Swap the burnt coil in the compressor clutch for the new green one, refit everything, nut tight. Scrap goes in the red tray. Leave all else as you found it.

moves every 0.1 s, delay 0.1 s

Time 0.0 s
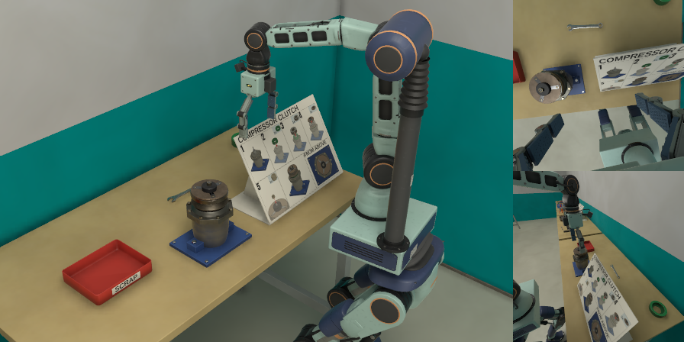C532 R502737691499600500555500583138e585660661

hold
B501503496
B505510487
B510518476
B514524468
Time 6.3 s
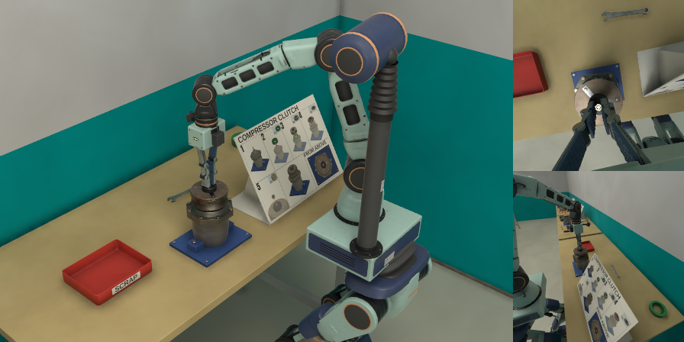C532 R467764663499600500552500585012e549664658

R502500499500446499500
R502500500500447500500
R502500500499447500500
R502500500499446499500
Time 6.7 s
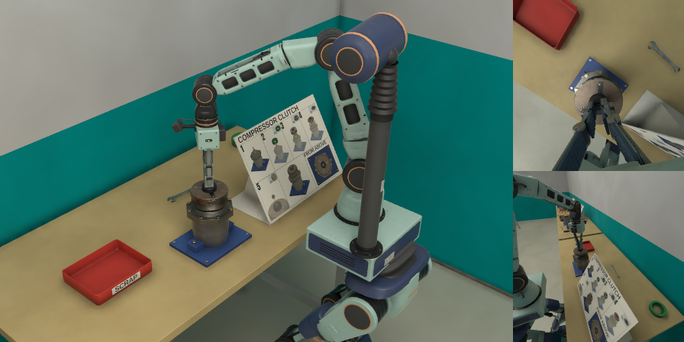C532 R466764663499600500474500597012e549664660

R502500500500447499500
R502500500500447500500
R502500501500446500500
R502500501500447500500e500500500
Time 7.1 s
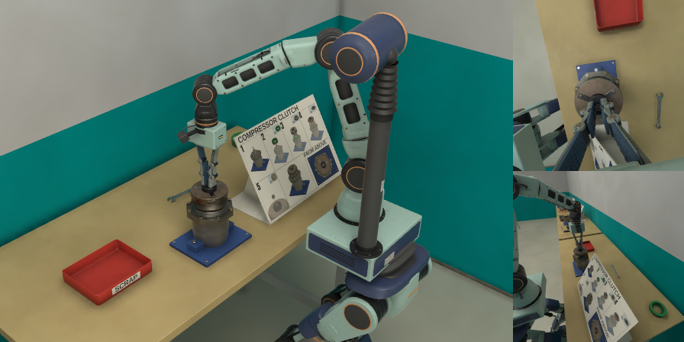C532 R467764662499600500412499548012e549665661

R502500501500447500500
R501500501500447500500
R501500501500447500500
R501500501500447500500
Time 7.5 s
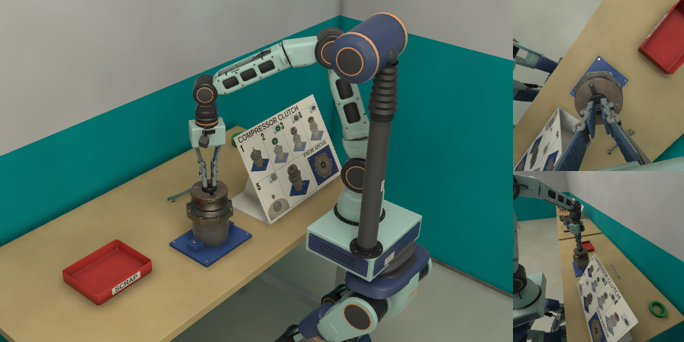C532 R467764662500600500405500469012e550665662

R501500501500450500500
R501500501500469500500
hold
hold
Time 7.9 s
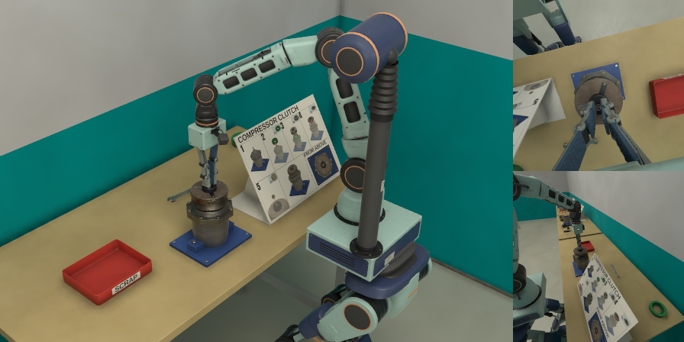C532 R467764662500600500437500422012e550665664

hold
R500500500500500500510
R500500500500500500508
hold
R500500500
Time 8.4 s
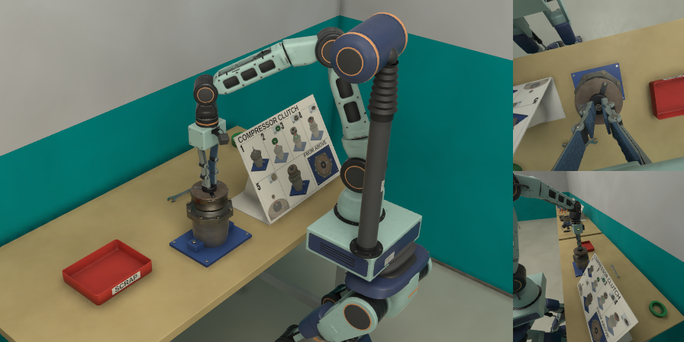C532 R467764663500600500438500422020e550665664

R500500500500513500500
R500500500500534499500
R500500500500548499500
R500500500500552500500
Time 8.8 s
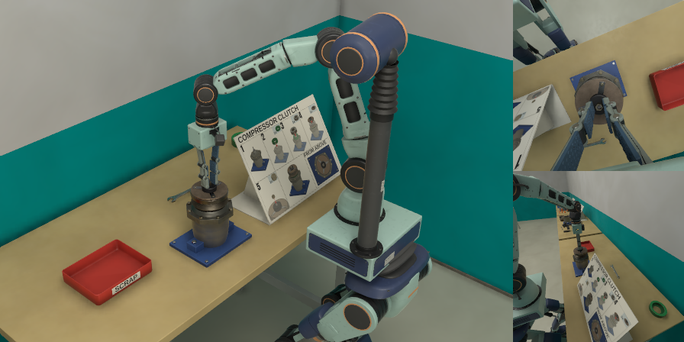C532 R467764663500600500421500439021e549665663

R500500501501553500500
R500500500501553500500
R499500499500553500500
R500500500500553500500
